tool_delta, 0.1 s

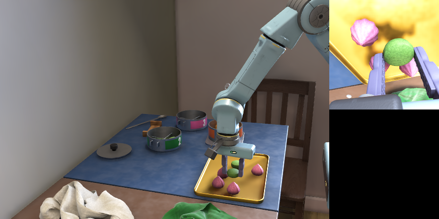R 163 520 968, -2 100 -3, 90 1 -44, 37. Camera 566, -1 32 95, 100 4 0

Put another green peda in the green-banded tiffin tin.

R516466477499500489499
